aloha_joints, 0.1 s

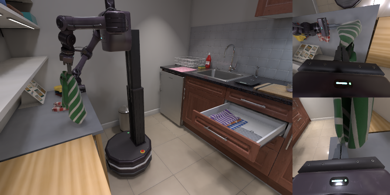R joints 34 30 -81 80 -21 17 26, 394 93 949, 4 91 -42, 100 -4 1, 3. L joints 79 69 -79 122 -72 3 -47, 423 189 1169, 12 -35 -93, 20 93 -32, 2. Torso joints 945. Base. Camera 445 1198 1356, -46 -80 -39, -86 50 -2
[1.379, 1.205, -1.387, 2.136, -1.257, 0.061, -0.828, 0.02, 0.590, 0.521, -1.410, 1.399, -0.370, 0.294, 0.458, 0.02, 0.945, 0.000, 0.000, 0.000]

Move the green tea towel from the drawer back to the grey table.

[1.365, 1.234, -1.385, 2.139, -1.244, 0.067, -0.789, 0.04, 0.609, 0.564, -1.408, 1.473, -0.397, 0.226, 0.480, 0.00, 0.945, 0.000, 0.000, 0.000]
